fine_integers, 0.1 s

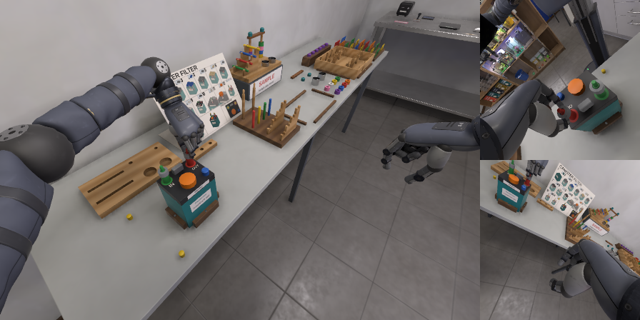R 385 -370 291, 0 0 -100, 85 52 0, 17, tips 15 24 124, 15 70 125, 7 43 74, -10 40 66, -22 39 60. L 584 98 202, 0 -1 -100, 79 61 0, 12, tips 15 -27 124, 15 -64 125, 7 -45 63, -10 -43 56, -22 -42 51. Base. Head -6 46. Camera 131 -9 621, 69 -7 -72, -10 -99 0
38510,-37034,29130,15368,27390,68,1734,1524,2421,12431,1514,6974,12509,655,4336,7446,-1006,3993,6579,-2175,3880,5958,58377,9780,20220,13815,28170,-97,1194,1527,-2745,12395,1545,-6374,12512,687,-4503,6282,-1039,-4253,5603,-2206,-4189,5089,0,0,0,-1002,7988

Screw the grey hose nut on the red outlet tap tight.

38470,-37002,29188,15364,27390,81,1756,1546,2496,12432,1498,6973,12504,647,4339,7369,-1009,3998,6576,-2151,3874,5963,58406,9873,20306,16002,27032,28,0,1617,-3854,12115,1720,-5216,12177,686,-4509,6280,-1064,-4252,5561,-2165,-4190,5073,1,0,-2,-1029,7984
